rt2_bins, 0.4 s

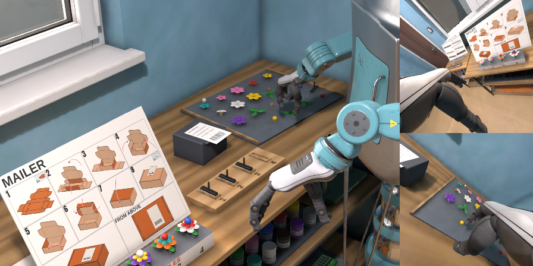R 199 -425 83, 0 0 -100, 47 -88 0, 29, tips 15 16 124, 15 77 126, 6 43 74. L 408 387 293, 0 0 -100, -99 12 0, 96, tips 15 12 123, 21 -106 124, 4 -106 125. Base. Camera 654 1257 971, -9 -87 -49, -99 13 -4

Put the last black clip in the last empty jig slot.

0 84 67 126 129 127 108 176 128 128 128 128 128 128 128 128 128 128 128 128 128 128 128 0 128 128 128 128 128 128 128 128 128 128 128 128
